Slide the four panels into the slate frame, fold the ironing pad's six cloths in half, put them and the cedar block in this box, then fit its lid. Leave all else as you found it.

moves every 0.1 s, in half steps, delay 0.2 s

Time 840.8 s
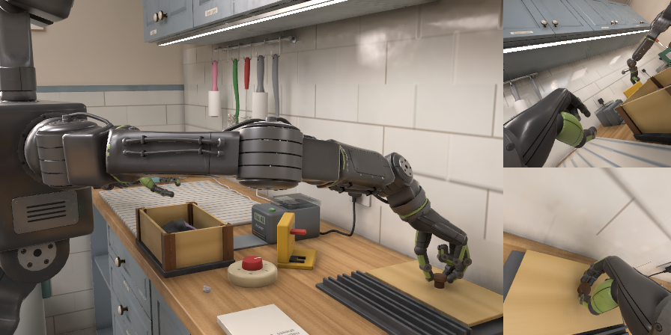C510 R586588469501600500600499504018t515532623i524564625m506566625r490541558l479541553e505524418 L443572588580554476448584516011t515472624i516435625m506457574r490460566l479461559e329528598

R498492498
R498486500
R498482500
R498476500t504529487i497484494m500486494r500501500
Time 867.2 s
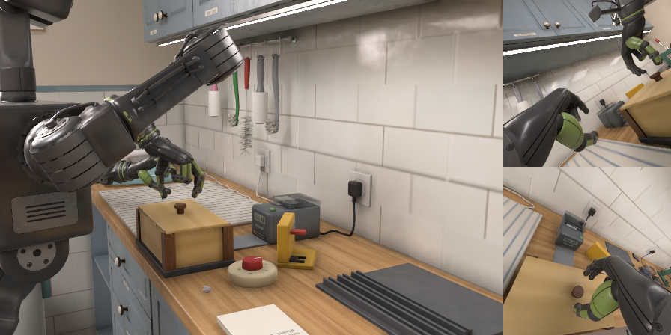C510 R456559532504600502600496506062t515509625i524585625m507585626r490540566l478539560e481485482 L441566591580554476448584516029t515484624i515422625m506457574r490460566l479461559e325527596

R523472466t500494500 L493472505t500508500i500492500
R525474466t500492500i500508500m500508500 L493474505t500508500i500492500
R525474464e511480456 L491474507t500509500i500492500
R525474464t500492500i500507500m500508500e507476452 L491474507t500509500i500491500
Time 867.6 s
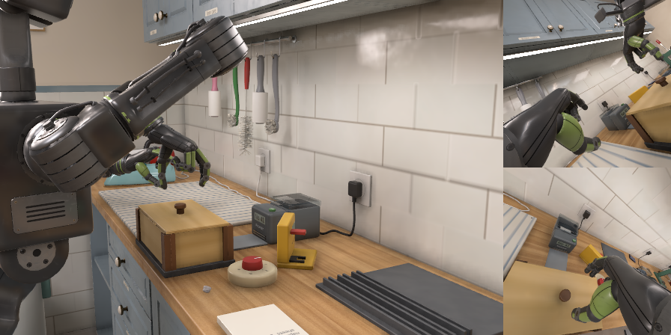C510 R460553526504600502600496506077t515501625i524593625m507593626r490540566l478539560e485482473 L439561592580554476448584516044t514493624i515413626m506457574r490460566l479461559e322527595

R525474464e509482452 L491474506t500509500i500491500
R523476466t500494499i500505500m500506500e511490456 L493474505t500509499i500491499
R520478471i500503499 L495478505t501507499
R517484477t500497499i500503499m500504499 L497482505t501506499i501496499
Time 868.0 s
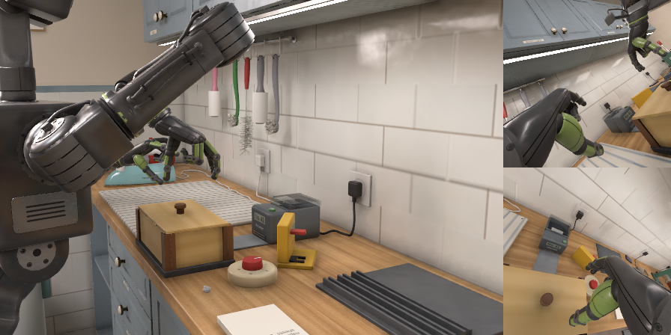C510 R466548518504600502600496506096t515491624i524603625m507603626r490540566l478539560e488478462 L437556594580554476448584516064t514507624i515399625m506457574r490460566l479461559e319526593

R512488484 L496486501
R504492489 Li500498499
R501496494 L498496498
hold
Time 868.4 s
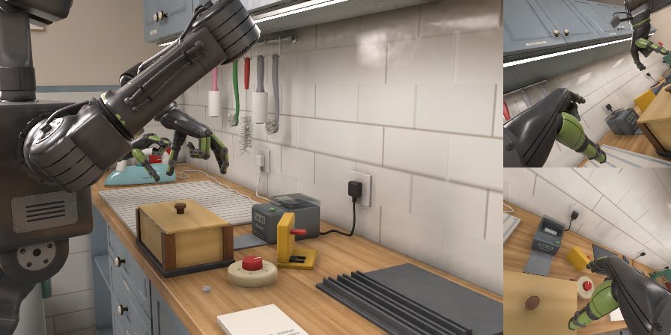C510 R468545515504600502600496506096t515488623i524605624m507606625r490540566l478539560e489478457 L437553595580554476448584516072t515512623i516395624m506457574r490460566l479461559e318526593

hold
hold
hold
hold
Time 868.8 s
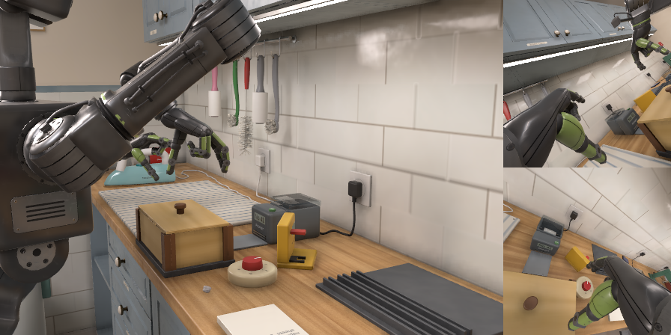C510 R468545515504600502600496506096t515488623i524605624m507607625r490540566l478539560e489478457 L437553596580554476448584516072t515513623i515395624m506457574r490460566l479461559e318526593

hold
hold
hold
hold
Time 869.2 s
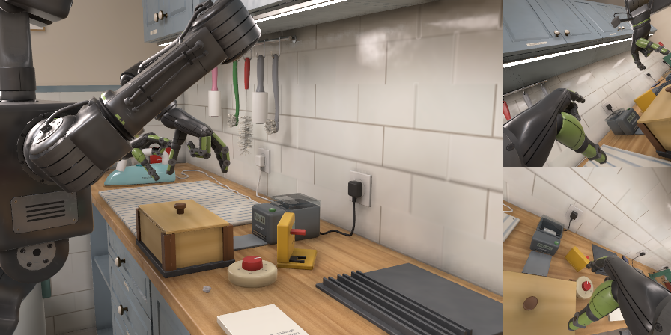C510 R468545515504600502600496506096t515488623i524605624m507607625r490540566l478539560e489478457 L437553595580554476448584516072t515513623i515395624m506457574r490460566l479461559e318526593

hold
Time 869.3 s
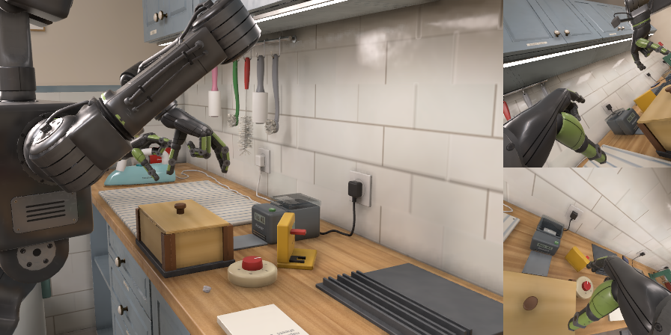C510 R468545515504600502600496506096t515488623i524605624m507607625r490540566l478539560e489478457 L437553595580554476448584516072t515513623i515395624m506457574r490460566l479461559e318526593

hold
hold
hold
hold
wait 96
done
